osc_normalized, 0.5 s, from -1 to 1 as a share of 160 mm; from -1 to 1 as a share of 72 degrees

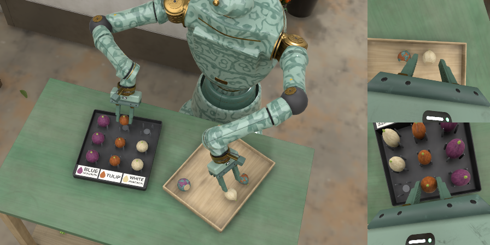R 574 -241 70, 45 12 -89, 26 -97 0, 38. L 649 235 89, 19 46 -86, 92 -40 -1, 54. Base. Camera 1446 366 1739, -49 -20 -85, -43 90 3

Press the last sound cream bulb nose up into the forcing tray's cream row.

[0.006, -0.007, -0.189, -0.003, -0.006, 0.000, 0.98, 0.035, 0.019, -0.146, 0.000, 0.002, -0.011, 0.03, 0.000, 0.000, 0.000]
